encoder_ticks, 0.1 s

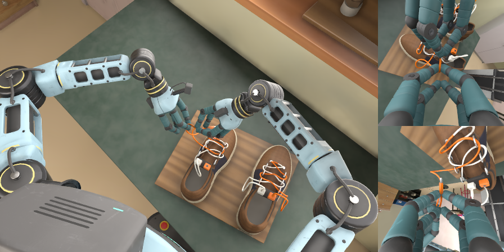R joints 84 24 -96 78 -49 69 -4, 436 37 211, -41 57 -71, -72 -68 -14, 0, tips 19 -7 131, 19 9 131, -19 6 131, -19 -6 131. L joints 73 55 -82 108 -67 70 -108, 407 95 215, -22 -57 -79, -84 -31 45, 0, tips 19 4 132, 19 -9 133, -19 -6 133, -19 6 133. Torso joints 777. Base. Camera 149 -127 1025, 31 23 -92, 48 -88 -6
2999,2317,950,2941,1493,2830,2002,0,19,-7,131,19,9,131,-19,6,131,-19,-6,131,2882,2670,1119,3273,1284,2840,823,0,19,4,132,19,-9,133,-19,-6,133,-19,6,133,777,0,0,2048

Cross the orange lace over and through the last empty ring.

3018,2289,888,2920,1554,2885,2266,0,19,0,128,19,-1,127,-19,-5,126,-19,5,126,2889,2619,1098,3226,1262,2888,654,0,19,-1,130,19,1,129,-19,4,129,-19,-4,129,777,0,0,2048
